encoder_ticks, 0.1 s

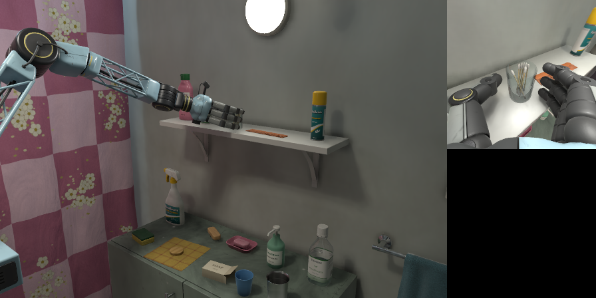R joints -31 44 -40 82 -76 23 -155, 1026 -75 560, 76 -58 -29, -60 -80 -1, 79, tips 0 -52 176, 30 50 178, 0 50 178, -30 50 178. Torso joints 664. Camera -119 -974 805, 75 62 -25, 64 -77 -1
1693,2543,1591,2985,1179,2311,280,79,0,-52,176,30,50,178,0,50,178,-30,50,178,664

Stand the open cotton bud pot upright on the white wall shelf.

1675,2531,1584,3005,1170,2316,290,80,0,-53,176,30,50,178,0,51,178,-30,50,178,664
